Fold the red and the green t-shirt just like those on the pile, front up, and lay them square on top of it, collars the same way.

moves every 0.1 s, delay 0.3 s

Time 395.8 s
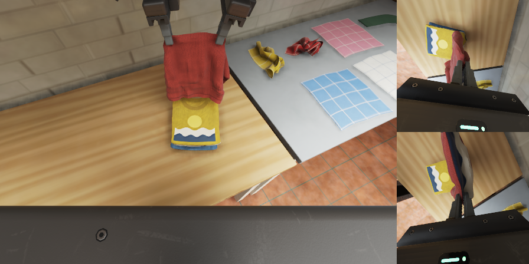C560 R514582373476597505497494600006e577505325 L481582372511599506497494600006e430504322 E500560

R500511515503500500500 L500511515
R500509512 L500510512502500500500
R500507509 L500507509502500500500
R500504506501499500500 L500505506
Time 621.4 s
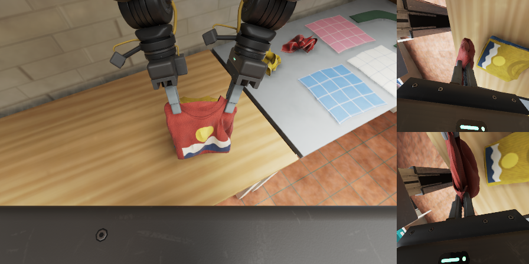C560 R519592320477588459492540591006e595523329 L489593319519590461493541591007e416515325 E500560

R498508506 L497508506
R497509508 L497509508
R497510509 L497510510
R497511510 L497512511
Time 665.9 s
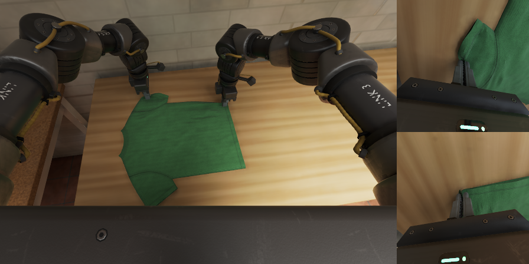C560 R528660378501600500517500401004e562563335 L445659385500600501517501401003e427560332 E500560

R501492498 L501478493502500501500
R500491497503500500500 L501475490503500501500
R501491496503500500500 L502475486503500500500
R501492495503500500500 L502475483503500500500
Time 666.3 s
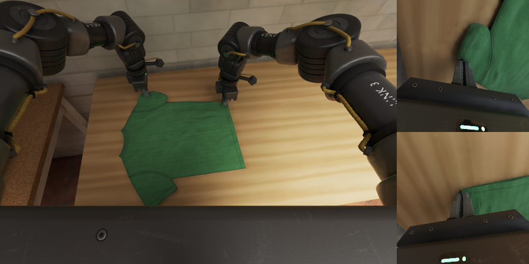C560 R528657377499600503517503402004e566561335 L445652384500600503517503401003e421554332 E500560

R501492494503500501500 L503477480503500500500
R501492493503500501500 L503479478503500501500
R501493492503500501500 L504482475
R501494491503500500500 L504484473502500501500
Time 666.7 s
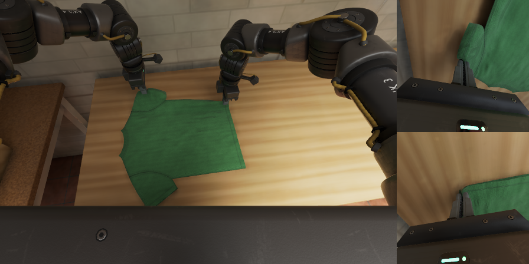C560 R528654376499600507517507402004e571558336 L446642378499600508517508402003e412545330 E500560

R501495491503500501500 L504487471503500500500
R502496491503500501500 L505489470503500500500
R502497491503500501500 L505492468503500500500
R502498490503500500500 L505495468503500501500
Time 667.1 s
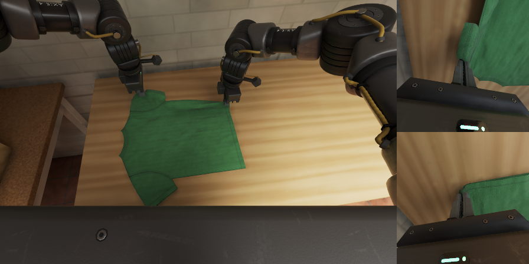C560 R529651372498599511517512402004e577556335 L448635367498599512516512402003e404540327 E500560

R501498490503500500500 L505498468503500501500
R501499490503500500500 L505501468
R502501491503500501500 L505504469502500500500
R502502490503500501500 L504507469503500500500
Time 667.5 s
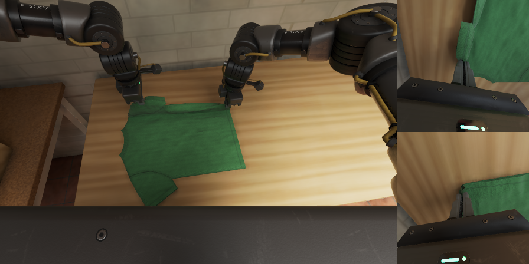C560 R529650368497599516517516403004e581556335 L450633355497599517516517403003e400538326 E500560

R502503491503500500500 L504510471503500501500
R502503491503500500500 L504512472503500501500
R501504492503500500500 L504514474503500501500
R501505492503500501500 L504517476503500500500
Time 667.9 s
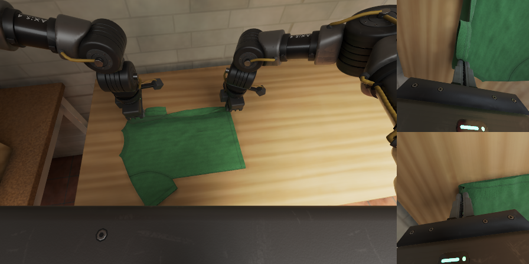C560 R530651365496598520517520403004e585557334 L452635342497598520516521404003e401540326 E500560

R501506493504500501500 L504520478503500500500e515515506
R502506495 L503521482503500500500
R501506496503500500500 L503521485503500501500
R500505497503500500500 L502521488503500501500
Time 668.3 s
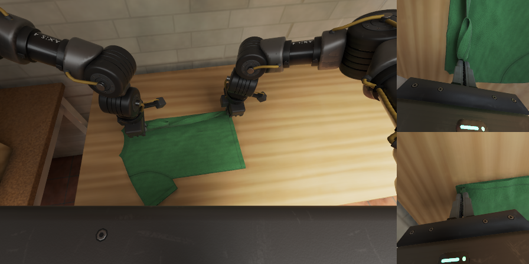C560 R531652362496597524516525404004e587558334 L454641333496597525516525405003e405545328 E500560

R500507497503500500500 L501521490
R500506498503500501500 L500519494502500500500
R500505499 L500516497502500500500
R500504499502500500500 L500512498502500500500
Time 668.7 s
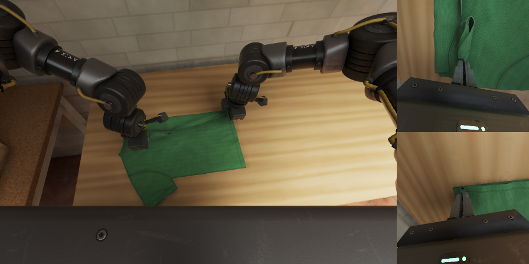C560 R531653360495596528516528405004e588559333 L455649328495596528516528406003e410552330 E500560

L500508499
R500501499 L500505500501500500500
R500500500
hold
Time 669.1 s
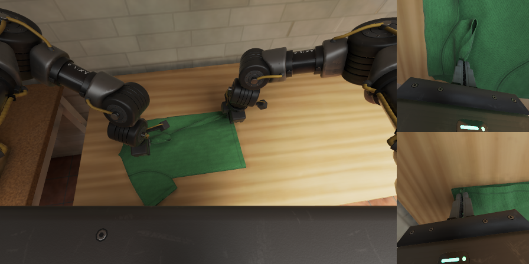C560 R531655360495595530516531406004e589561333 L455654327495595530516531406003e411557330 E500560

hold
R500500501499500500510 L500500501499500500510
R500500502498500500506 L500500502498500500508
R499499503496500500500 L499500503496500500500
R499499503496500499505e494495502 L500499503495500499506
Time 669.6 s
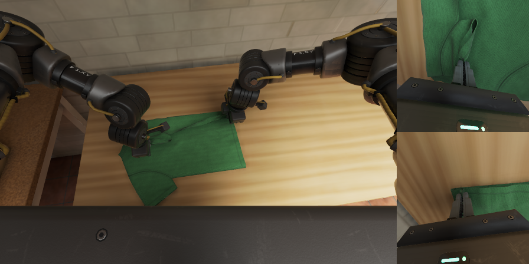C560 R531655360495595530516531406004e589561333 L455655327495595530516531406003e411558330 E500560

R499499503495500499500e494495502 L500499504495500499500
R500500502495500499511 L499499504496500499514
R500500502495500499500 L499500504496500499500
R500499503496500499505 L500499503495500499506
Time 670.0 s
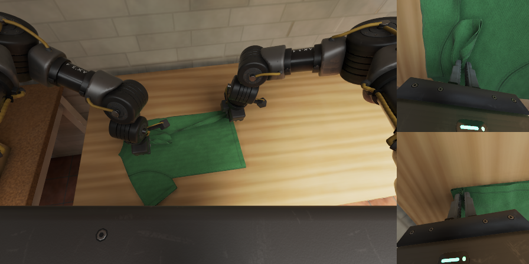C560 R531655361496597526516526405010e587560334 L455655328496597525516525405013e408557329 E500560

R499499503496500500500 L500499503495500499500
R499499503496500500504 L499499503496500499505
R500500502496500499500 L499500503496500500500
R500500502496500499500 L499500503497500500500
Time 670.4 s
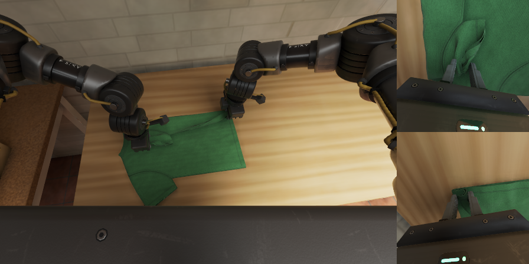C560 R531655362497598519517519403026e585559334 L454655329497598519517519403031e405556328 E500560

R500500501 L500499502498500500500
hold
hold
hold
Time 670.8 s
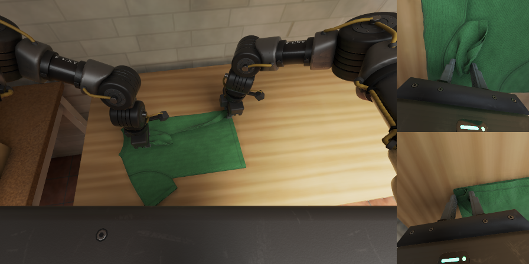C560 R531655363498599514517514402030e583559334 L454655330498599514517514402036e403556327 E500560

hold
R500500499 L500501499
R500500498499500500497 L500501498499500500500
R500500497498500500496 L501502496498500500500
R500501495497500499500 L501502495497500499500
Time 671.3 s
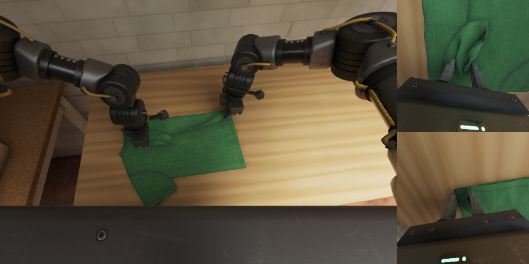C560 R530655363498599514517514402030e583559334 L454654331498599514517514402036e403556327 E500560

R500501493496500499500 L501503493496500499500
R500501492496500499500 L501503493496500499497
R501501493496500499500 L501503492496500499500
R501501492496500500500 L501502491496500500500
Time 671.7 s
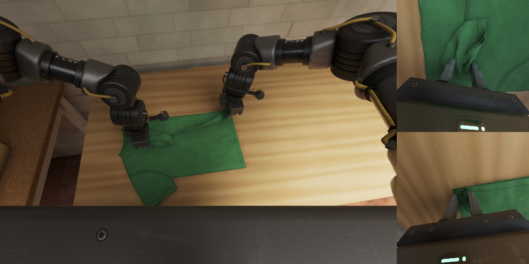C560 R530655362498599511517511402026e582559335 L454655329498599511517511402036e403556327 E500560

R501501492497500500503 L501502490496500500500
R501502492498500500500 L502501490
R501502492498500499500 L502501491498500499500
R501502491498500499500 L501501491
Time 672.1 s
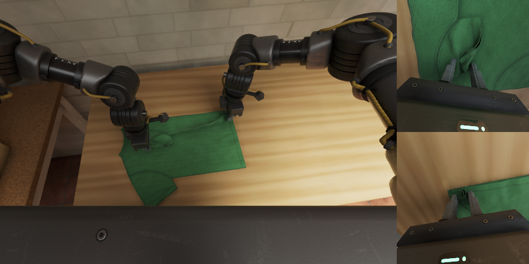C560 R531656359499600505517505402026e582560334 L455656326499600505517505402033e403558327 E500560

R501501491498500500500 L501501490498500500500
R501501491498500500500 L501501489498500500500
R502501491498500500500 L502500490498500500500
R501501491 L502500490
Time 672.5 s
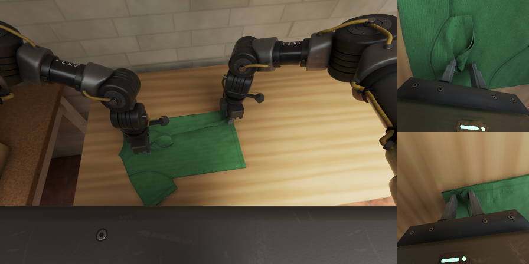C560 R531657355500600502517502402029e582561334 L456657322500600503517503401033e403559327 E500560

R501500490 L502500490499500500500
R501499490 L501501489
R502500489e503497500 L501500490
R502500489 L502500490
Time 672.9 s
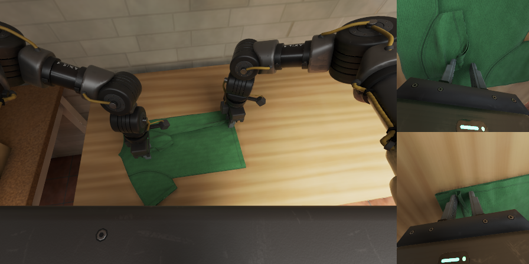C560 R532657352500600500517500401029e583561334 L456657318500600501517501401033e404559327 E500560

R502500489 L502500489e505500502
R502500489 L501500489e505499502
R502500489 L502500490
R502500489 L502500490
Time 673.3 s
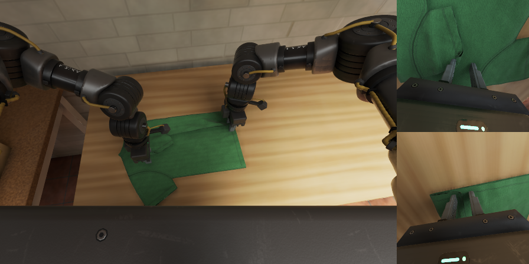C560 R532657347500600501517501401029e585560334 L457657314500600500517500401033e405560327 E500560

R502499490 L501500490
R502499490 L501499490
R502498490 L501498490
R502497490499500500503 L502497490
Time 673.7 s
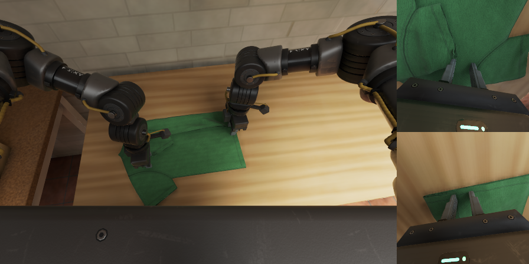C560 R533657343500600501517501401029e587561333 L458657310500600500517500401033e407560328 E500560

R502496491 L502496491
R502496493 L501496493
R502497495 L500496495
R501498497 L500498496
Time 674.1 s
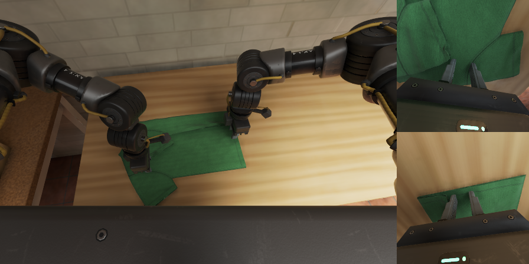C560 R534656339500600500517500401029e588560333 L458656306500600500517500401033e409561329 E500560

L501499498
R500499499
hold
hold
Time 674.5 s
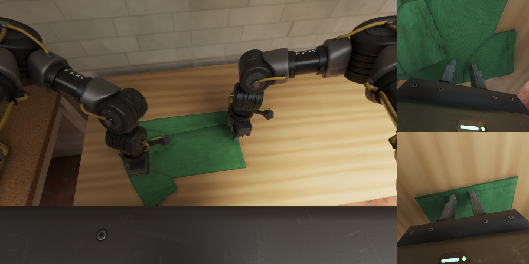C560 R535655337500600500517500401032e589560333 L459655304500600500517500401033e410560329 E500560

hold
R500498500 L500497500
R500492500e499491500 L500491500e499490500
R500482500e499482500 L500482500e499482500
R500474500e499475500 L500475500e500475500
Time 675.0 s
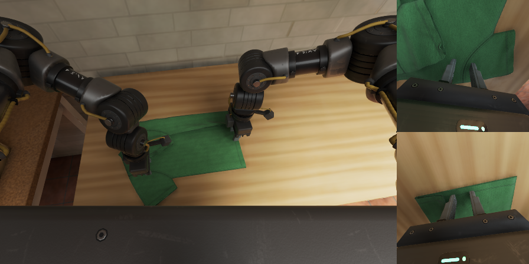C560 R535655337500600500517500401032e589560333 L459655304500600500517500401033e410560329 E500560

R500473499e500474500 L500473499e500473500
R500474499e499474500 L500474499e500474500
R500479500e499478500 L500479500e499478500
R500488500e499486500 L500488500
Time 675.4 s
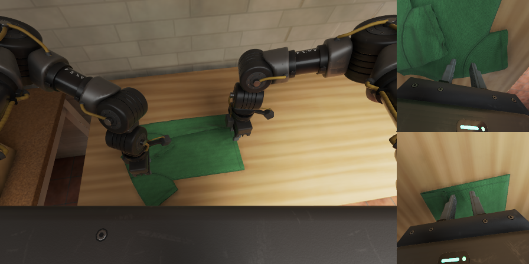C560 R535654337500600500517500401032e589559333 L459654304500600500517500401033e410559329 E500560

Re499495500
hold
hold
hold
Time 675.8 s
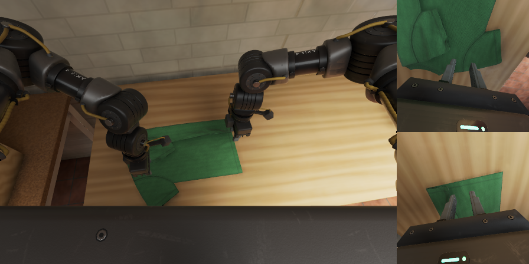C560 R535655337500600500517500401032e589560333 L459655304500600500517500401033e410560329 E500560

R500499500
hold
R500500498 L500500498
R501501496 L500500496500500500503
R501502493 L501502492
R502503490 L502503489
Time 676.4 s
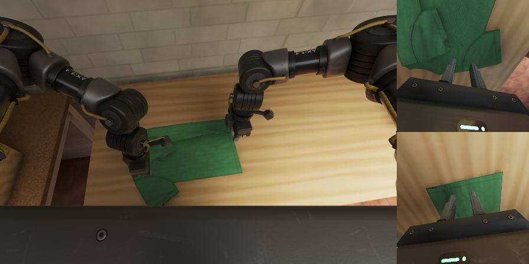C560 R535655337500600500517500401032e589560333 L459655304500600500517500401033e410560329 E500560

R502504486 L503505484
R503506483 L503505481
R503507481 L504507479
R503508479500500500503 L503508478
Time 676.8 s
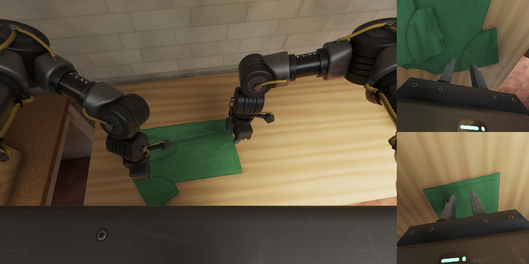C560 R535656333500600500517500401032e590561333 L459656300500600500517500401036e413563329 E500560

R502509480 L503509478
R502509481 L503509479
R502510482 L503509481
R503510484 L503509483
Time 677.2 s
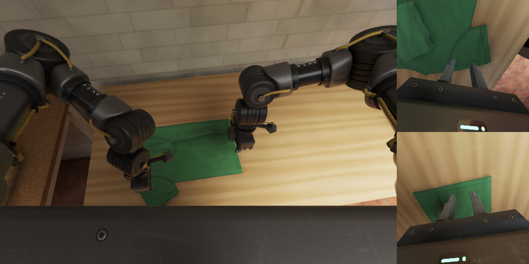C560 R537659326500600500517500401035e591565332 L461659291500600500517500401036e420569330 E500560

R503510486 L502510484e515514499
R502510487 L502510485500500499503e517509499
R501510489 L502510488
R501510490 L502510490
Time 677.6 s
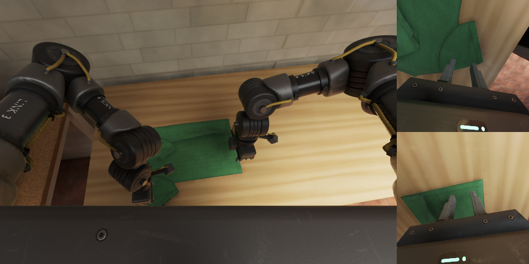C560 R538663319500600500517500401035e592569331 L462663284500600500517500401036e427575329 E500560

R501510491 L502511491
R501511492 L501511492
R501511494 L500511493
R501511495 L500511495
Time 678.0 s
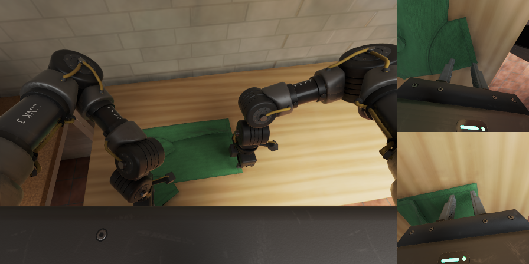C560 R538667315500600500517500401035e592573330 L463667280501600500517500401039e431579328 E500560

R501509497501501500500 L501510497
R500508499 L500507499
R500506500500500500500 L500505500
R500504500 L500504500
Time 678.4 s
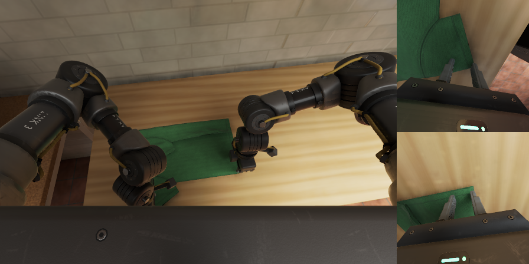C560 R539672313500600500517500401035e592577329 L463672278501600500517500401039e431584327 E500560

R500502500
L500501500500500500497
L500501500500500500508
hold
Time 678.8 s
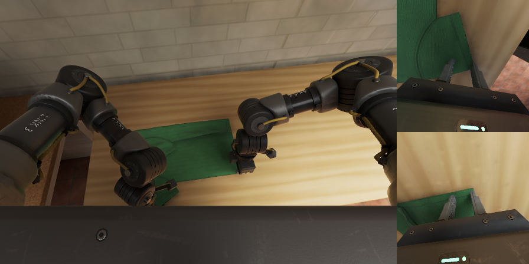C560 R539673313500600500517500401035e592578328 L463673277501600500517500401039e430586326 E500560

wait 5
R500501500500500500495 L500501500500500500495
R500501501 L500501501
R499501502500500500495 L500501502
R499500503500500500496 L500501503500500500495
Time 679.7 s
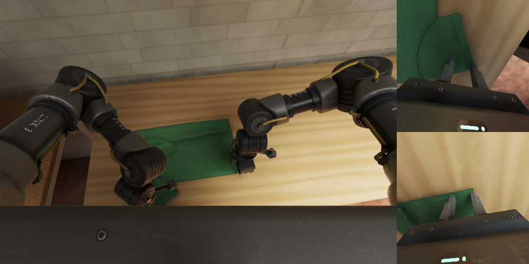C560 R539673313500600500517500401035e592578328 L463673277501600500517500401037e429586326 E500560

R499500503500500500495 L499501504
R500501503 L499501504500500500495
R500501503500500500495 L499501504
R500500503 L499501504500500501495
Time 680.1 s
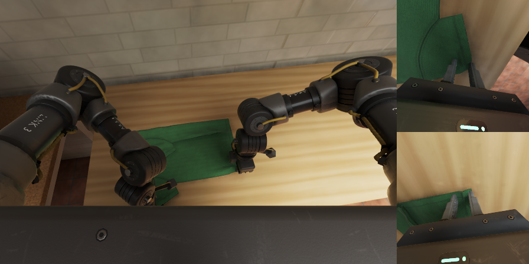C560 R539673314500600501517500401022e591578328 L463674278501600500517500401028e428585326 E500560

R499501503500500500495 L499501504
R499501503 L499501503500500500495
R499501503500500500497 L499501503
R500501504 L499501503500500500496
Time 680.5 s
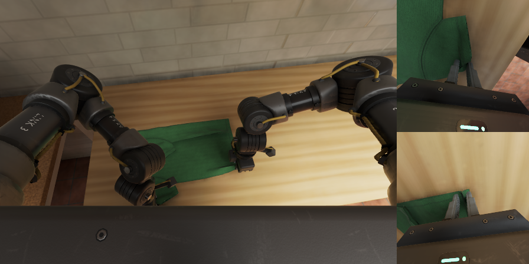C560 R539673315500600500517500401013e591578329 L463673280500600500517500401018e427585326 E500560

R500500503500500500497e498496501 L499501504
R500501503 L500501504500500500497
R500501503500500500503 L500501503
hold
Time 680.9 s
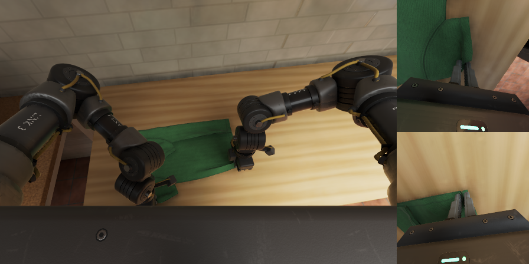C560 R538673316500600500517500401005e591577329 L463673281500600500517500401009e426584326 E500560

hold
R500501500500500500497 L500501501
L500501501500500500497
hold
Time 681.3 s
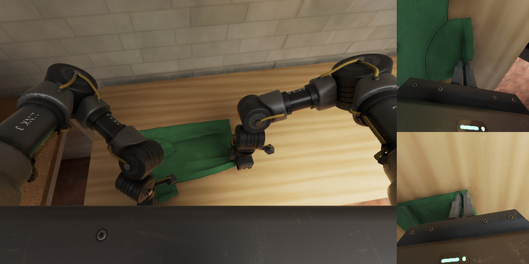C560 R538674317500600501517501401006e591577329 L463674282501600500517500401005e425584326 E500560

L499501501
hold
hold
R500501500500500500504 L500501500500500500504
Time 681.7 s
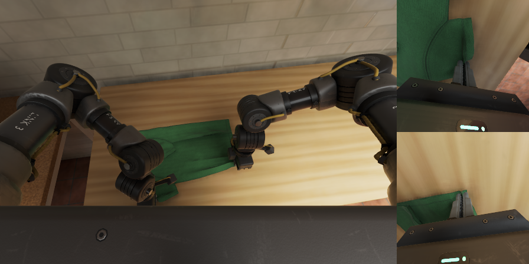C560 R538674317500600501517501401004e591577329 L463674282501600500517500401004e424584326 E500560

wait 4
R500499500499500500500 L500498500
R500498500 L500496500
R500497500 L500492501
R500496500499500500500 L500489501499501500500
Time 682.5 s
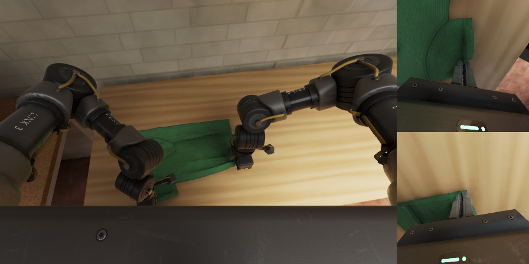C560 R538674317500600501517501401004e591577329 L462674282501600500517500402004e424584326 E500560

R500494500498500500500 L500485502498501500500
R500494501498500499500 L499482503498500500500
R500493502497500499500 L498478507497500500500
R499492503 L498476510497500500500e491470508
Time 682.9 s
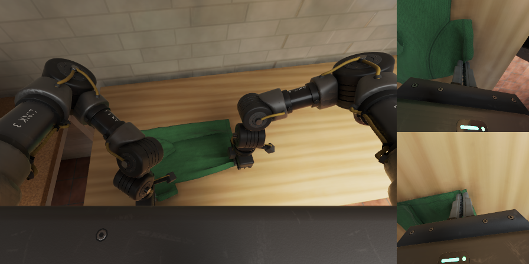C560 R538672317500600499517499401004e591576329 L462670282501600499516499401004e425580327 E500560

R499491504497500500500 L498475514497500500500
R499492504497500500500 L498476516497500499500
R500492506496500499500 L497477519496500499500
R499493507496500499500 L496479522496500499500
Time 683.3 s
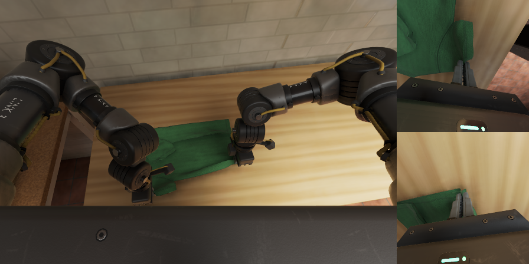C560 R538669318501600496517496402004e591573330 L462660286501600495517495402004e422569330 E500560

R498493507497500499500 L496482525497500500500
R499494507497500500500 L496484526497500500500
R499495508497500500500 L496486528497500500500
R499496509497500500500 L496489529497500499500
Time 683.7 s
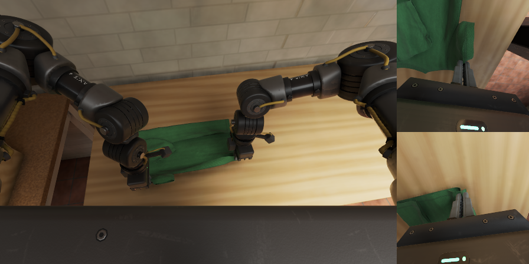C560 R538666320502600491517491402004e590570331 L460652294502600491516490402004e412558330 E500560

R499497509497500499500 L495492530497500499500
R498498509497500499500 L494495531497500500500e489487497
R498499509497500499500 L495498532497500500500
R499500509497500500500 L496500532497500500500
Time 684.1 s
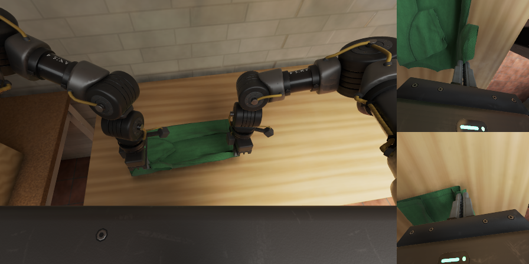C560 R537664324502599487517487402004e589569332 L458647306503599486516486402004e403551327 E500560

R499500509497500500500 L496503530497500499500
R499501508497500500500 L495506529497500499500
R498502508497500499500 L495510529497500499500
R499503508497500499500 L495512528497500500500
